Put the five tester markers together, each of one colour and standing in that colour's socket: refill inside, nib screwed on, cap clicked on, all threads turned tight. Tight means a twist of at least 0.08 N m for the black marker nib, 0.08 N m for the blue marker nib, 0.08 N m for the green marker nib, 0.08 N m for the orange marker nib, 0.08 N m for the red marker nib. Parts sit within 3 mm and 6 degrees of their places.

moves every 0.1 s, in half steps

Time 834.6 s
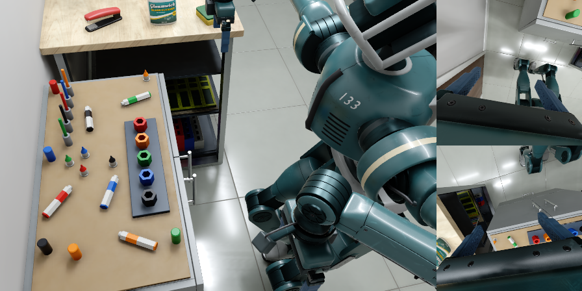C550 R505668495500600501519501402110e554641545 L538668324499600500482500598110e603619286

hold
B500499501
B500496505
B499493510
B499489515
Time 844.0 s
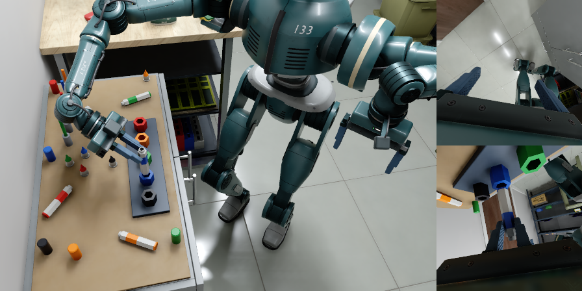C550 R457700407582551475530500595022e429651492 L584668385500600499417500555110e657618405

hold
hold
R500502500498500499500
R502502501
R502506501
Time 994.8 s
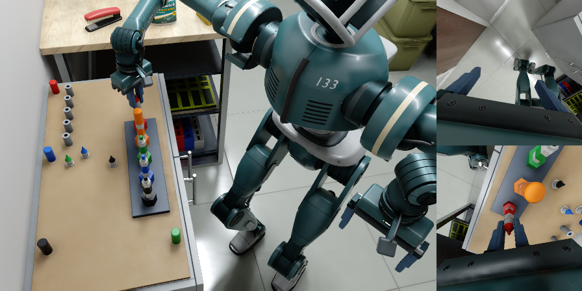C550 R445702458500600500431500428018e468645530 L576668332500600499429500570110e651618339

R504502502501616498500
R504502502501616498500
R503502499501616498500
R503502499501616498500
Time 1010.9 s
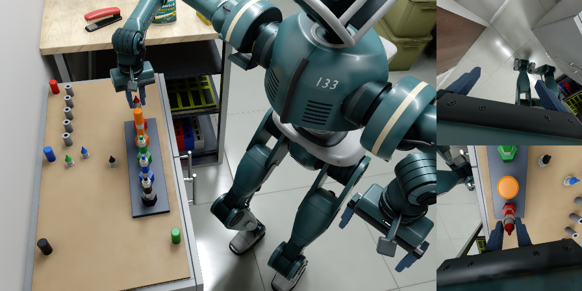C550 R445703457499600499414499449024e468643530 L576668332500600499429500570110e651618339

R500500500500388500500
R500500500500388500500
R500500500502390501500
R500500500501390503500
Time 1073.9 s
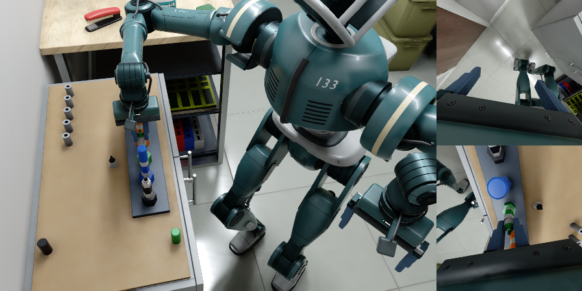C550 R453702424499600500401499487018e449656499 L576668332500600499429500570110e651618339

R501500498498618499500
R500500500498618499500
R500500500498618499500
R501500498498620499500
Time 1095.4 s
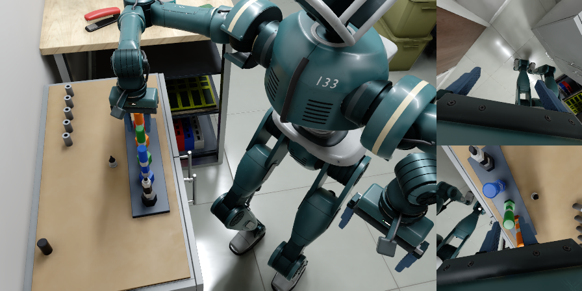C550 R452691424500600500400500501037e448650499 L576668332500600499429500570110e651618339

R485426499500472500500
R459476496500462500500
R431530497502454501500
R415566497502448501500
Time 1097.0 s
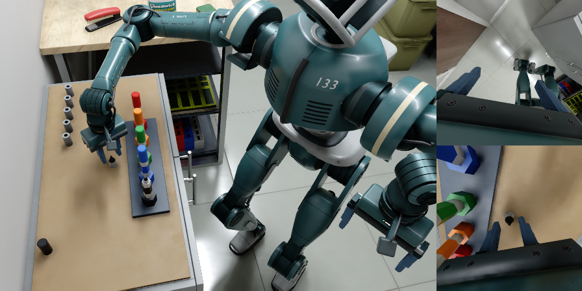C550 R429724423500600500424500435037e448660496 L576668332500600499429500570110e651618339

R500550500
R500530500
R500510500
hold
hold
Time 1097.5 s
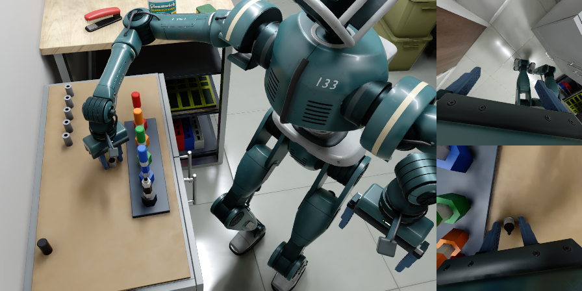C550 R429730423500600500424500435037e448662495 L576668332500600499429500570110e651618339

R500500500500498500463
hold
R500500500500500500500
hold
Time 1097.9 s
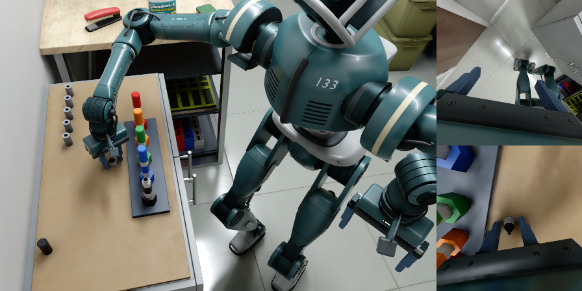C550 R429730423500600500424500435037e448662495 L576668332500600499429500570110e651618339

hold
hold
hold
hold
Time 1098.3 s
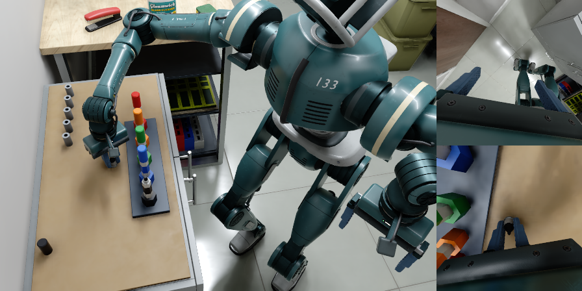C550 R429730423500600500424500435018e448662495 L576668332500600499429500570110e651618339

R500482500500494500500
R501450498500480500500
R511434488500458500500e495474497
R528438470500436500500
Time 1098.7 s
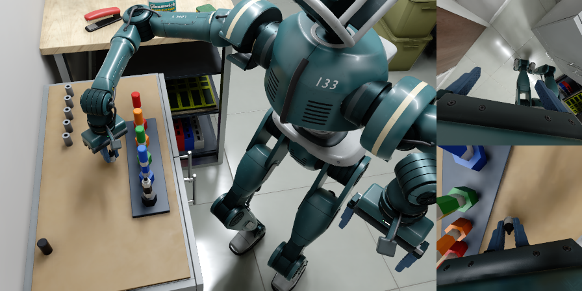C550 R430721422500600500436500423018e448659495 L576668332500600499429500570110e651618339

R542446457500422500500
R547450450501416498500
R548450449501412498500
R549452447500412500500
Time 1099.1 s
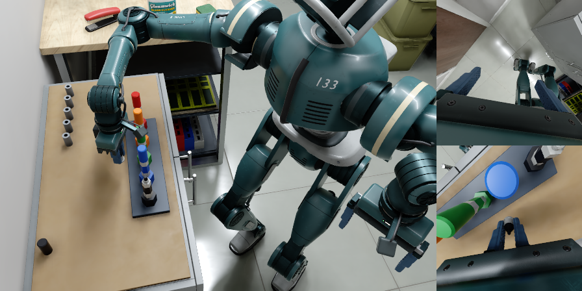C550 R440709412500600500494500400018e445656487 L576668332500600499429500570110e651618339

R549452447500412500500
R549452447500412500500
R548452449500414500500
R548452449500414500500
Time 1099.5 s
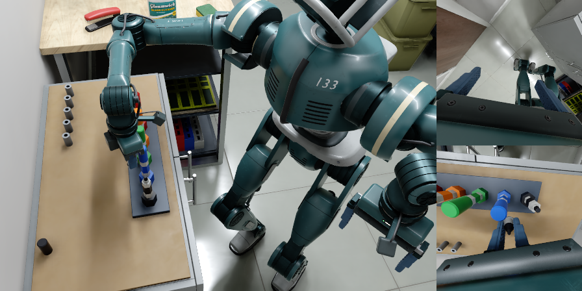C550 R451699400500600500557500418018e444654475 L576668332500600499429500570110e651618339

R546456452500418500500e500480441
R541464458500428500500e502478451
R527488471499444497500
R512524486499466497500
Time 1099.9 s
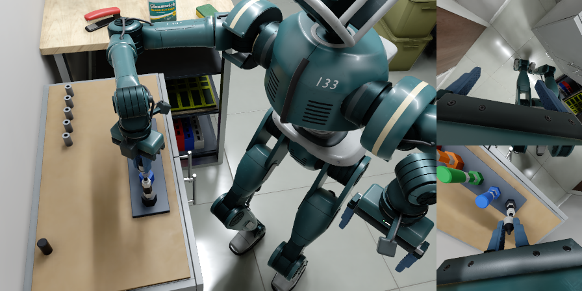C550 R460691392500600500592500460018e444650464 L576668332500600499429500570110e651618339

R504534497500484500500
R500520500499494502500
hold
hold
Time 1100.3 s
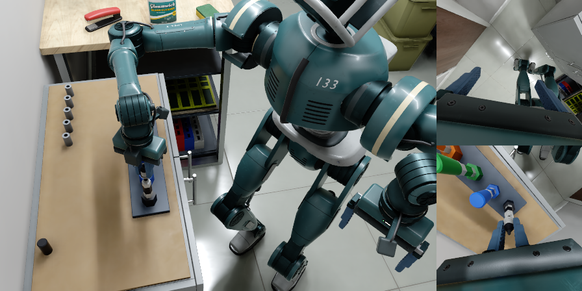C550 R460696391500600500594500467018e444652464 L576668332500600499429500570110e651618339

hold
R500504500
R500510500502500501500
R498518499
R499526497
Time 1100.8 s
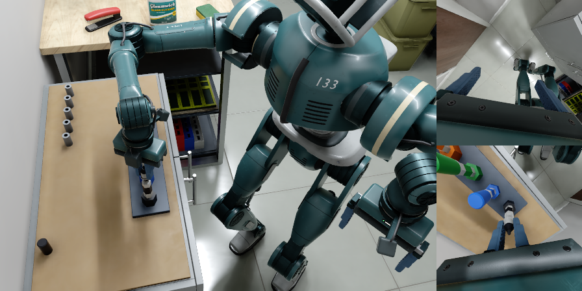C550 R460698391499600500594501467018e444653464 L576668332500600499429500570110e651618339

R500524500
R501516503
R500508500
hold
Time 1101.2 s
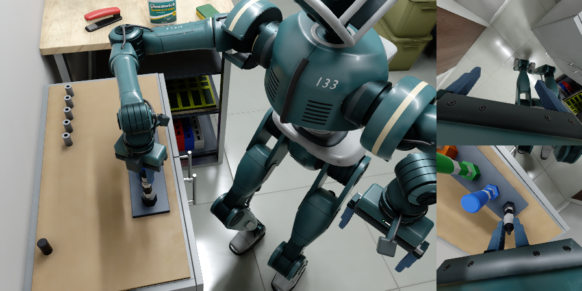C550 R460702391500600500594500467018e444655464 L576668332500600499429500570110e651618339

R500502500
hold
hold
hold
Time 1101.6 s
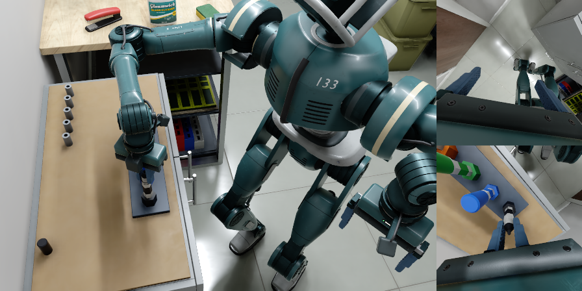C550 R460702391500600500594501467018e444655464 L576668332500600499429500570110e651618339

hold
R500502500500508500500
R499502502500548500500
R499502502500592500500
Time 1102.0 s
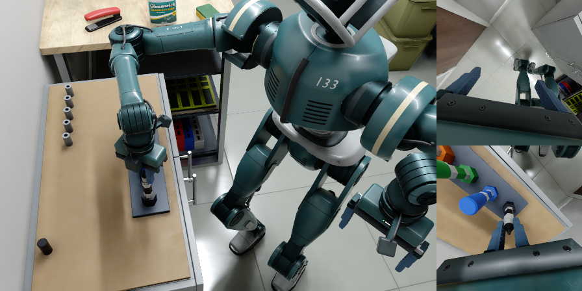C550 R460702391500600500588500453018e444655464 L576668332500600499429500570110e651618339

R499502502500614500500
R499502502500618500500
R499502502502618501500
R501502503502618501500
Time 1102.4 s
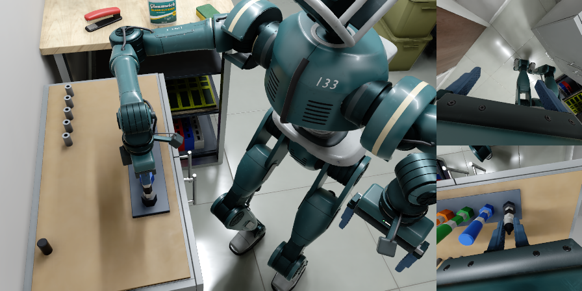C550 R460702391500600500521500402018e445656464 L576668332500600499429500570110e651618339

R501502503500618500500
R501502503500616500500
R502502501501616498500e500500500
R502502501501616498500
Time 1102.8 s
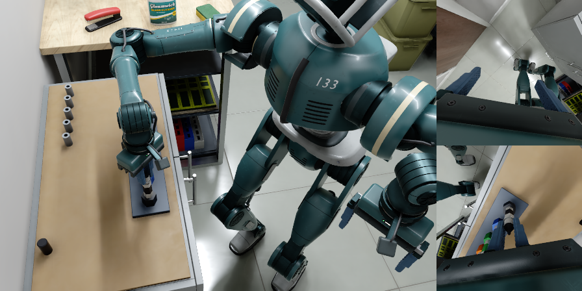C550 R460702391500600500437500422018e445657465 L576668332500600499429500570110e651618339

R502502501501616498500
R502502501501618498500
R503500499501618498500
R503500499500618500500
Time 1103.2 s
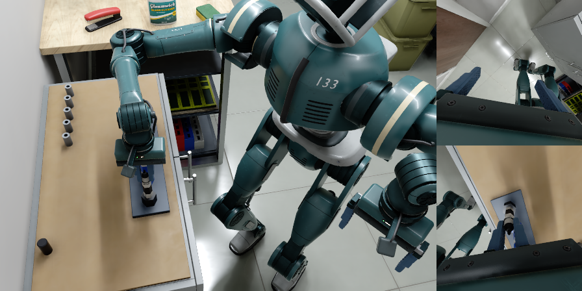C550 R460702391500600500400500501018e445658465 L576668332500600499429500570110e651618339

R503500499500616500500
R503500499501616498500
R503500499501616498500
R501500498500618500500
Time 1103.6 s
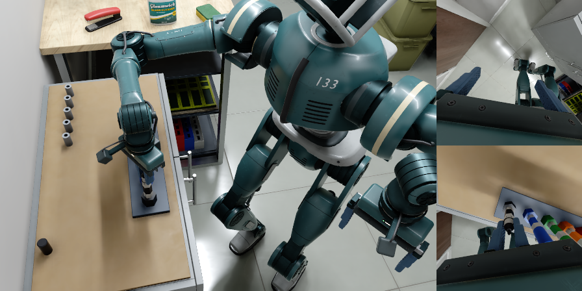C550 R460702391500600500437500578018e445660464 L575668332500600499429500570110e651618339

R501500498500616500500e500502500
R501500498498616499500
R501500498498618499500
R499500497500618500500
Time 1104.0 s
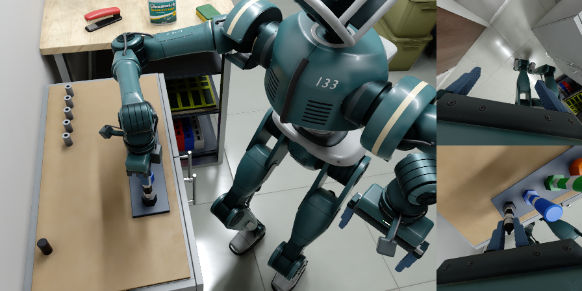C550 R460702391500600499520501598018e445661464 L576668332500600499429500570110e651618339

R499500497500616500500
R499500497498610499500
R500500500498568499500
hold
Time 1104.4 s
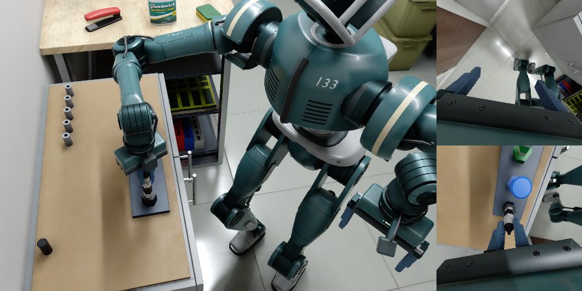C550 R460702391500600500581500559018e446663464 L576668332500600499429500570110e651618339

hold
R501500498500500500500
hold
R500500500500492500510
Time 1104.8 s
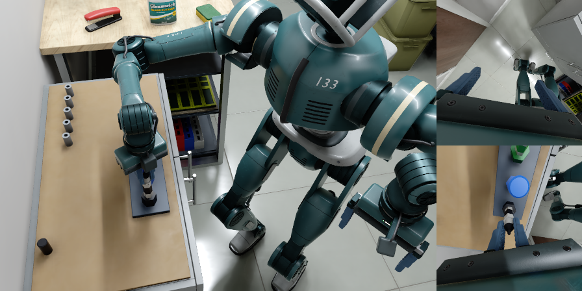C550 R460702391500600500581500558018e446663463 L576668332500600499429500570110e651618339

R500500500500452500506
R500500500500410500500
R499500502500392500500
R499500502500390500500
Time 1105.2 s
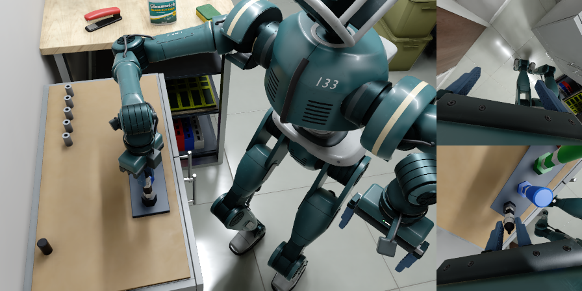C550 R460702391499600500537500593024e446662464 L576668332500600499429500570110e651618339

R500498500500388500500
R500498500500388500500e497484501
R500500500500388500500
R499500502500388500500
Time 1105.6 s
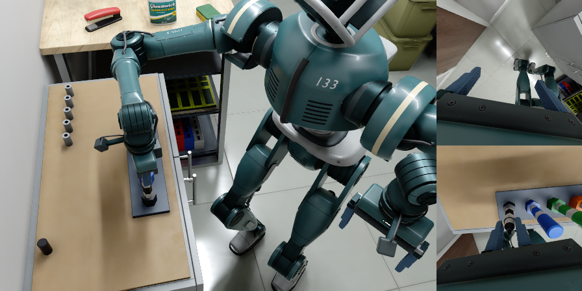C550 R460702391500600500455500589024e445659464 L576668332500600499429500570110e651618339

R500500500500388500500
R500500500500388500500
R500500500500388500500
R500500500500388500500
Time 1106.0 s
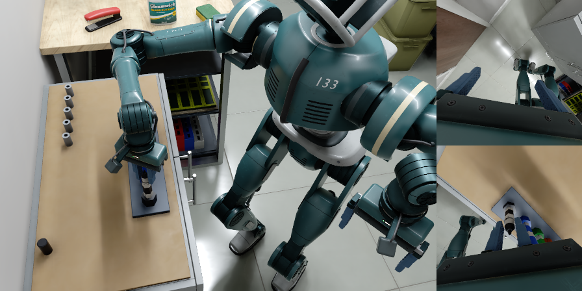C550 R460702391500600499403500524024e445658464 L576668332500600499429500570110e651618339

R500500500500388500500
R500500500500388500500
R500500500500388500500
R500500500500388500500
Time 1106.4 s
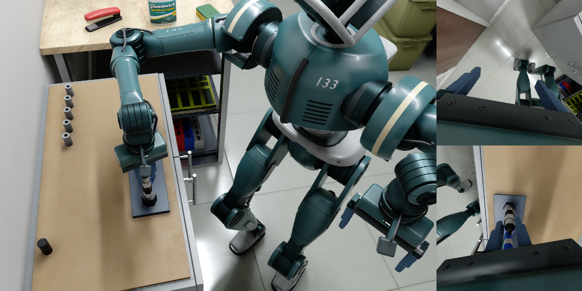C550 R460702391500600500418500443024e445657464 L576668332500600499429500570110e651618339

R500500500500388500500
R500500500500388500500
R500500500499386502500
R500500500499388502500
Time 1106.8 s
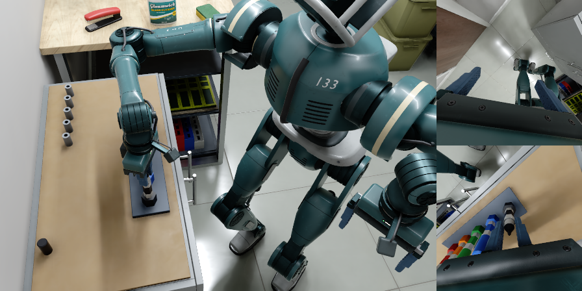C550 R460702391500600499490499401024e445657465 L576668332500600499429500570110e651618339

R499500502502388501500
R500500500502388501500
R500500500500388500500e499488497
R500500500500388500500
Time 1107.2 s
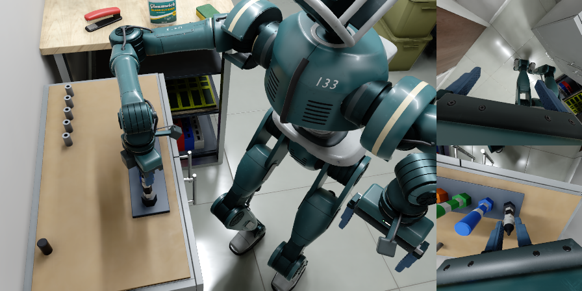C550 R460702391500600500568500426024e444655465 L576668332500600499429500570110e651618339

R500500500500386500500
R500500500500394500500
R500500500500436500500
R500500500500478500500
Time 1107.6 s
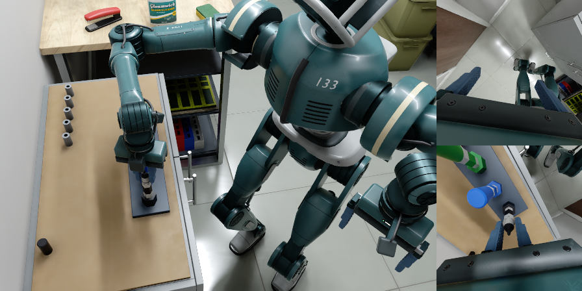C550 R460702391500600499599500488024e444655465 L576668332500600499429500570110e651618339

R500500500500496500500
hold
R500500500500504500490
R500500500500518500500
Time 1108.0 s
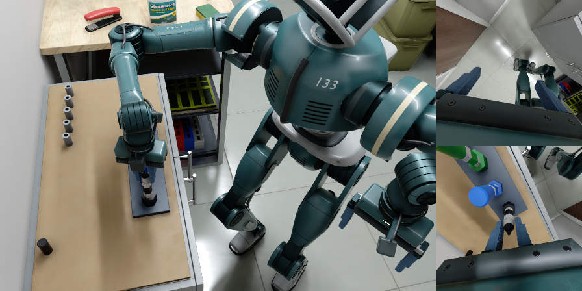C550 R460702391500600499599500489020e444655465 L576668332500600499429500570110e651618339

R500502500500536500500
R500502500500570500500
R500502500500602500500
R500502500500616500494
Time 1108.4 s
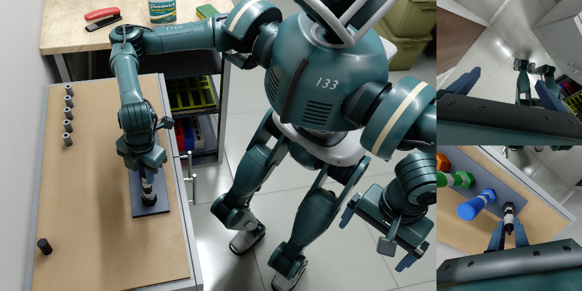C550 R460702391500600499581500442018e444655465 L576668332500600499429500570110e651618339

R500502500500618500500
R500502500500618500500
R500502500501618498500
R500502500501620498500e500500500
